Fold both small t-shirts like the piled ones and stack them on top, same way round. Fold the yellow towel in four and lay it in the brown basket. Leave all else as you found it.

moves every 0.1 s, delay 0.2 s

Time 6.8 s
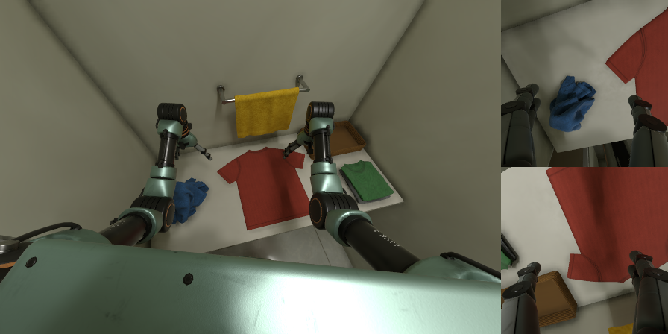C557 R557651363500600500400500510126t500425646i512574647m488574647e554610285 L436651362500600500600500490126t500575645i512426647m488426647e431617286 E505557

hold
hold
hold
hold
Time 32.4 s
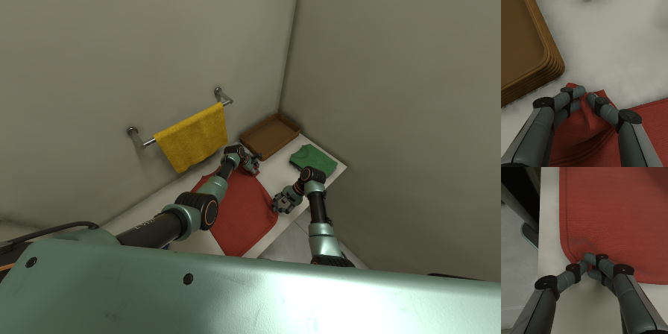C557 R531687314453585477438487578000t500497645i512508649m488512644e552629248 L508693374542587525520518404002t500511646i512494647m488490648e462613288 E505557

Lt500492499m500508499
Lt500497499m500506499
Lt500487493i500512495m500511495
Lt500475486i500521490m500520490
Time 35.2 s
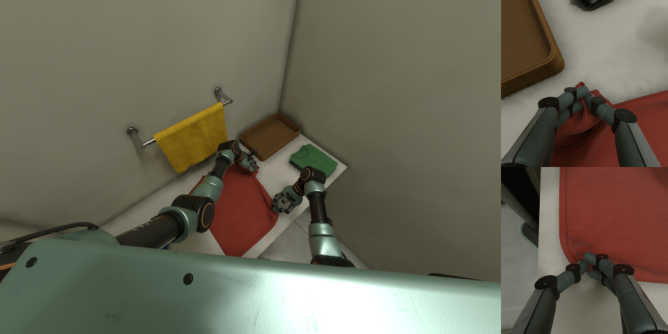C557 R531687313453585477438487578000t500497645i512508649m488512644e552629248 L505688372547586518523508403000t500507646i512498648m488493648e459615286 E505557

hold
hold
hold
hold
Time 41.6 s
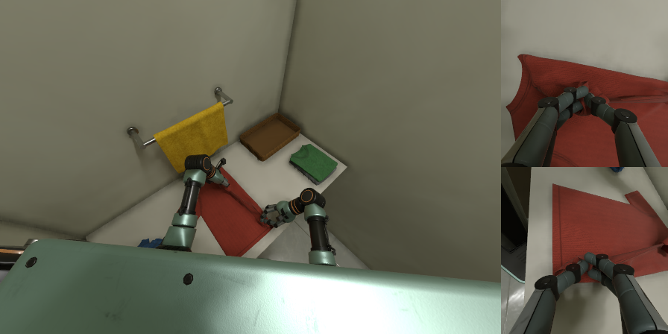C557 R516687301432572489449464578000t500497645i512508649m488512644e549630230 L469681345527595518574492433000t500507646i512497648m488493648e445630256 E505557

hold
L501499499
R502498500499500499500 L504497501501502499500
R504497502499500498500 L507495504502505498500
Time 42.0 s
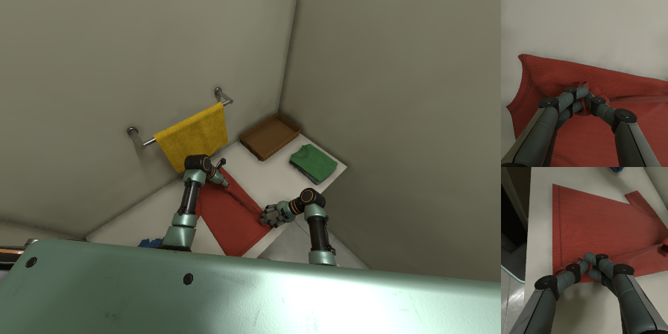C557 R516687301432572489449464578000t500497645i512508649m488512644e549630230 L468681345527595518574492433000t500507646i512497648m488493648e445630256 E505557

R507496505498499497500 L511494508503508497500
R508496506498499496500 L514493510503510496500
R509495507497499496500 L515491511504510496500
R508495506497499496500 L515491511504510496500
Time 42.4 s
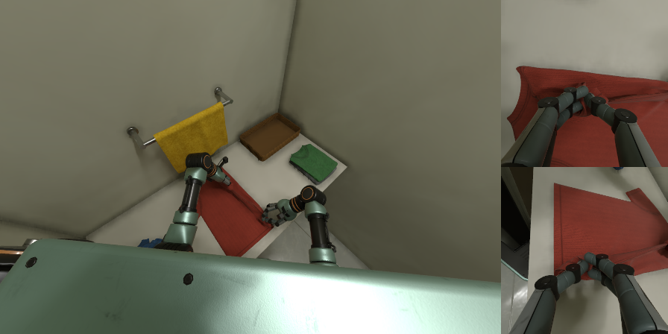C557 R518686303434574487447467578000t500497645i512508649m488512644e550630232 L472679348531593518568491427000t500507646i512497648m488493648e446629258 E505557

R509496506498499495500 L516492512505510497500
R509498506498498495500 L518494513504510497500
R509499507498498494500 L518495513504509497500
R509500507499499494500 L519497513503508498500
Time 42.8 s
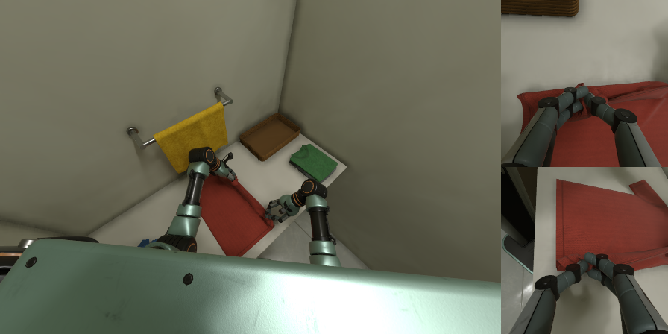C557 R522685305439578483444473579000t500497645i512508649m488512644e551630236 L479676353538591518556493417000t500507646i512498648m488493648e448628262 E505557

R509501507499499493500 L519500512503507499500
R509503506499499493500 L519501513503507499500
R508503506499499493500 L517504512503506499500
R508504507499499494500 L518507512503505499500
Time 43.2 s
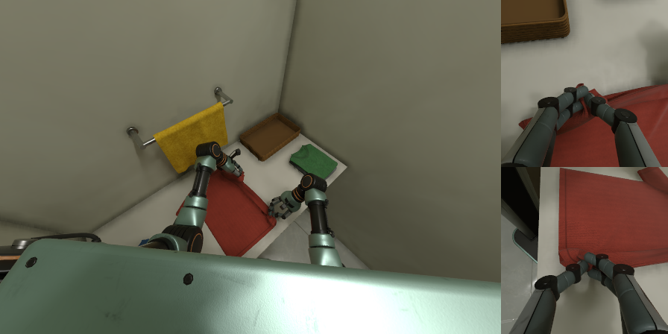C557 R526686309447582480441480578000t500497645i512508649m488512644e551630240 L487676358543589517546495411000t500507646i512498648m488493648e452626268 E505557

R508505507499499494500 L516510511503505499500
R508506506500499495500 L514511511503505499500
R506504504500500496500 L511509508503504499500
R504503502500500497500 L508506505
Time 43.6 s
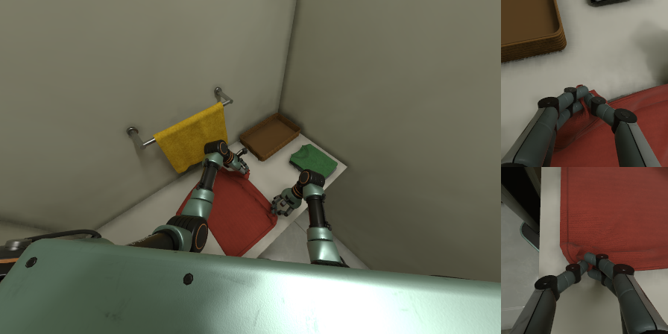C557 R530688312455586478438487577000t500497645i512508649m488512644e550629245 L494679364545587517538498408000t500507646i512498647m488493648e455623274 E505557

R502501501 L504503501501501500500
hold
hold
hold
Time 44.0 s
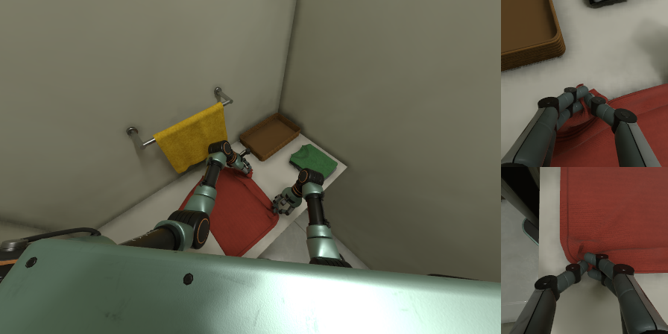C557 R531690313457588478438489577000t500497645i512508649m488512644e550629246 L497682365546587517535500406000t500507646i512498647m488493648e456621277 E505557

hold
hold
hold
hold
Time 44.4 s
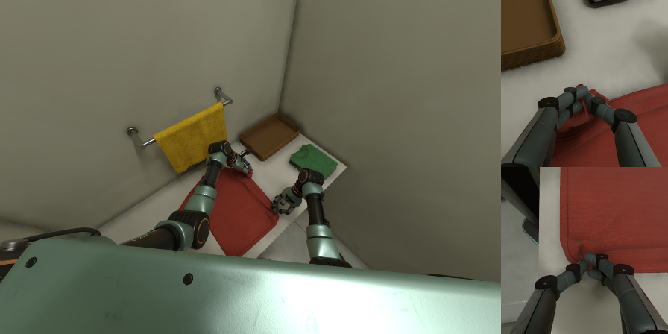C557 R531690313457588478438489577000t500497645i512508649m488512644e550629247 L497682366546587517535500406000t500507646i512498647m488493648e456621277 E505557

hold
hold
hold
hold
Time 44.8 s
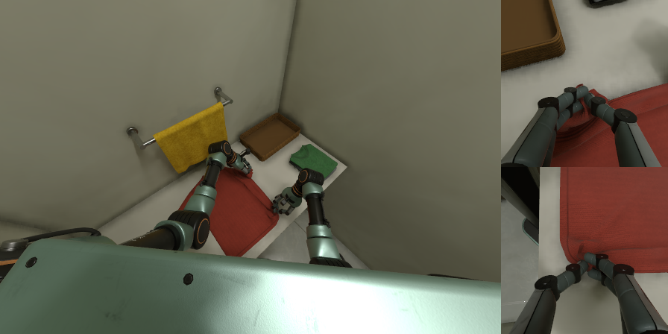C557 R531690313457588478438489577000t500497645i512508649m488512644e550629247 L497682366546587517535500407000t500507646i512498647m488493648e456621277 E505557

hold
hold
hold
hold
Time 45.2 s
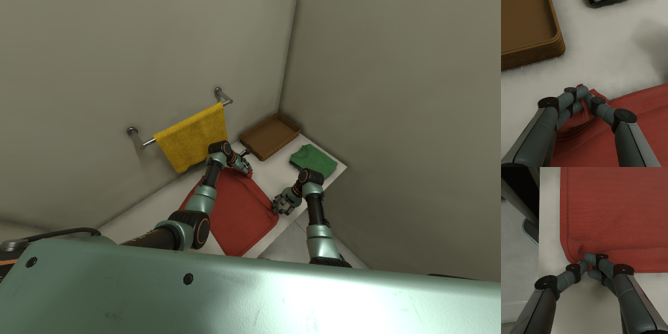C557 R531690313457588478438489577000t500497645i512508649m488512644e550629247 L497682366546587517535500407000t500507646i512498647m488493648e456621277 E505557

hold
hold
hold
hold
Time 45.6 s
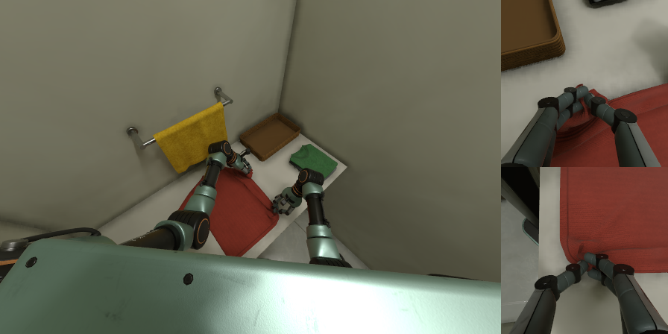C557 R531690313457588478438489577000t500497645i512508649m488512644e550629247 L497682366546587517535500407000t500507646i512498647m488493648e456621277 E505557

hold
hold
hold
hold
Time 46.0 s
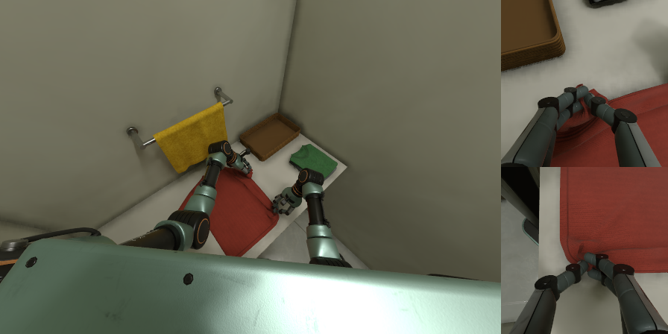C557 R531690313457588478438489577000t500497645i512508649m488512644e550629247 L497682366546587517535500407000t500507646i512498647m488493648e456621277 E505557

hold
hold
hold
hold
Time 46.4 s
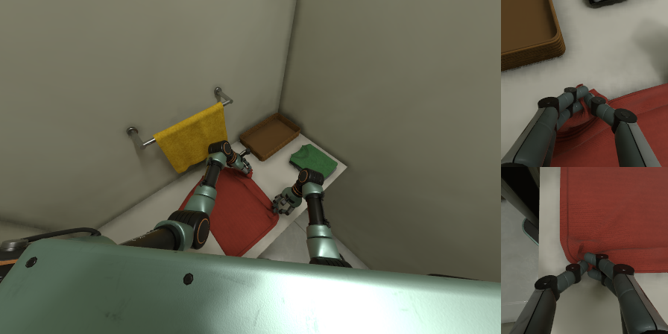C557 R531690313457588478438489577000t500497645i512508649m488512644e550629247 L497682366546587517535500407000t500507646i512498647m488493648e456621277 E505557

hold
hold
hold
hold
